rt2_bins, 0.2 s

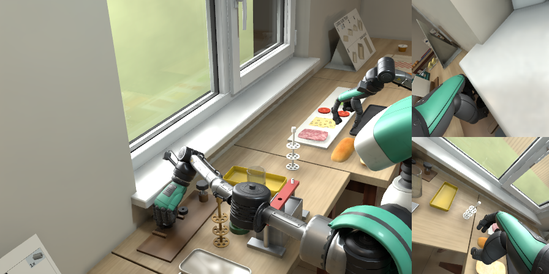R 434 -323 234, -1 1 -100, 100 1 -1, 44, tips 15 18 124, 23 76 125, 6 77 125, -10 40 66, -22 39 60. L 692 253 25, 0 0 -100, -2 -100 0, 15, tips 15 -26 125, 15 -68 126, 6 -44 75, -10 -40 66, -22 -39 59. Base. Camera -250 908 897, 66 -59 -46, -69 -72 -6

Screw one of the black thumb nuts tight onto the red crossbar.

0 128 128 128 128 128 128 140 128 128 128 128 128 128 128 128 128 128 128 128 128 128 128 127 128 143 128 128 128 255 129 119 125 129 136 125 128 128 127 128 128 127 129 128 126 128 128 128
